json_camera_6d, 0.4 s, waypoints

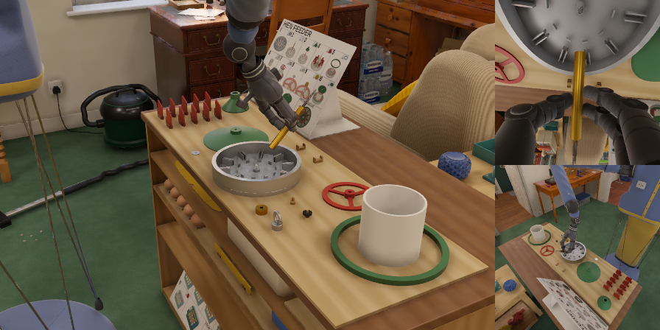R 103 -110 1468, 47 63 62, -50 -39 77, 12, tips 0 -17 176, 15 17 177, -15 17 177. Base. Camera 706, -1 -89 -46
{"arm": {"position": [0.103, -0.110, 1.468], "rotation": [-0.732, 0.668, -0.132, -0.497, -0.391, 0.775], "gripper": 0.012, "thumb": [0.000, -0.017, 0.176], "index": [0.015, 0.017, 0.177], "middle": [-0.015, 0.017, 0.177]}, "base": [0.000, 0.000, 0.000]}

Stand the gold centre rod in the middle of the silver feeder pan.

{"arm": {"position": [0.083, -0.109, 1.450], "rotation": [-0.391, 0.898, -0.204, -0.836, -0.253, 0.488], "gripper": 0.000, "thumb": [0.000, 0.002, 0.167], "index": [0.015, 0.002, 0.172], "middle": [-0.015, 0.002, 0.172]}, "base": [0.000, 0.000, 0.000]}
